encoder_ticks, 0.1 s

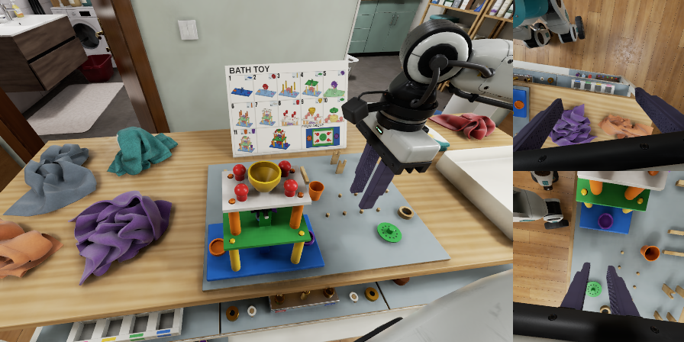R joints 108 82 -95 127 -80 99 -27, 331 -346 178, 0 1 -100, 95 -30 0, 30. L joints 143 67 -104 110 -57 115 -132, 330 329 355, 0 0 -100, 0 100 0, 128. Torso joints 385. Base. Head -24 43. Camera 146 -34 520, 67 -30 -68, -41 -91 0
3280,2982,967,3495,1140,3169,1743,30,3669,2808,866,3303,1395,3353,550,128,385,0,0,2048,1773,2537

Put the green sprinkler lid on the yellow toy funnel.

3238,3066,946,3506,1074,3139,1659,30,3669,2807,866,3303,1395,3353,550,128,385,0,0,2048,1771,2537
